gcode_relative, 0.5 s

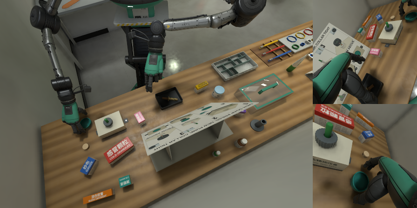R 511 -305 838, 0 -1 -100, 100 7 0, 83, tips 15 -2 124, 24 96 126, 6 96 125, -10 40 66, -22 39 60. L 350 53 968, -1 1 -100, -98 19 2, 96, tips 15 13 123, 24 -106 124, 7 -106 125, -10 -40 66, -22 -39 59. Base. Camera 764 99 1517, -46 -4 -89, 0 100 -4

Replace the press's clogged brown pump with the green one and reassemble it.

T1 G91 G1 X-0.7 Y0.7 Z-12.3 A0.0 B0.0 C0.0 S55.9
T1 M100 (thumb) 0.2 17.2 0.1
T1 M100 (index) -1.0 -10.1 0.1
T1 M100 (middle) -0.1 -9.1 0.0
T1 M100 (ring) 0.0 0.0 -1.6
T1 M100 (little) 0.8 1.1 -1.9
